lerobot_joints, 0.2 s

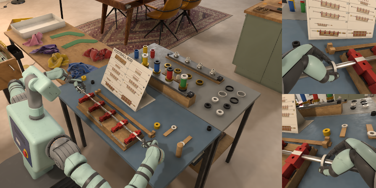R joints 9 75 1 105 126 -58 43, 474 -325 40, -10 79 -61, 98 -1 -17, 16, tips 12 18 105, 12 56 105, 6 37 54. L joints 10 77 0 106 126 -58 44, 474 323 42, -11 -78 -62, -98 0 18, 15, tips 12 -19 104, 13 -56 105, 5 -38 53. Torso joints 189. Base. Camera -116 -912 1089, 53 56 -64, 73 -69 0
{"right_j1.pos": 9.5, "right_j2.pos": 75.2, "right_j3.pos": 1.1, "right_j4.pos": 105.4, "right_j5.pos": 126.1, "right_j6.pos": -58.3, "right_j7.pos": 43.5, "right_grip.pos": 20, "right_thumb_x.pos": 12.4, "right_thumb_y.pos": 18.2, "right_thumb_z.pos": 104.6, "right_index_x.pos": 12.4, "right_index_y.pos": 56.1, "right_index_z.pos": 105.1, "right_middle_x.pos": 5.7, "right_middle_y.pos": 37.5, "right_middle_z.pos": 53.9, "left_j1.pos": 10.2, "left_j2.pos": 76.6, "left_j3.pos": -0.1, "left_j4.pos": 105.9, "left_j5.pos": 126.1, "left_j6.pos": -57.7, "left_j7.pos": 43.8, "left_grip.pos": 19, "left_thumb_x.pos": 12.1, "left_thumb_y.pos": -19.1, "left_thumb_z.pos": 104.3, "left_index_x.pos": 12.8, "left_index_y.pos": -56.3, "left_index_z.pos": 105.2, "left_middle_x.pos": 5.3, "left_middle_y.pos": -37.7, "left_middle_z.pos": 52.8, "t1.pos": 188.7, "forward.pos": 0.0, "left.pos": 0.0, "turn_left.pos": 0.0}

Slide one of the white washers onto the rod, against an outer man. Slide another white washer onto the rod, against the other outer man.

{"right_j1.pos": 11.9, "right_j2.pos": 75.5, "right_j3.pos": -2.8, "right_j4.pos": 110.3, "right_j5.pos": 120.1, "right_j6.pos": -53.7, "right_j7.pos": 49.1, "right_grip.pos": 1, "right_thumb_x.pos": 13.5, "right_thumb_y.pos": 29.5, "right_thumb_z.pos": 102.6, "right_index_x.pos": 14.4, "right_index_y.pos": 44.8, "right_index_z.pos": 102.2, "right_middle_x.pos": 5.7, "right_middle_y.pos": 37.5, "right_middle_z.pos": 53.0, "left_j1.pos": 12.8, "left_j2.pos": 77.0, "left_j3.pos": -4.0, "left_j4.pos": 110.4, "left_j5.pos": 120.3, "left_j6.pos": -53.5, "left_j7.pos": 49.2, "left_grip.pos": 0, "left_thumb_x.pos": 13.7, "left_thumb_y.pos": -30.2, "left_thumb_z.pos": 102.3, "left_index_x.pos": 14.7, "left_index_y.pos": -45.9, "left_index_z.pos": 102.6, "left_middle_x.pos": 5.3, "left_middle_y.pos": -37.2, "left_middle_z.pos": 53.5, "t1.pos": 188.7, "forward.pos": 0.0, "left.pos": 0.1, "turn_left.pos": 0.0}
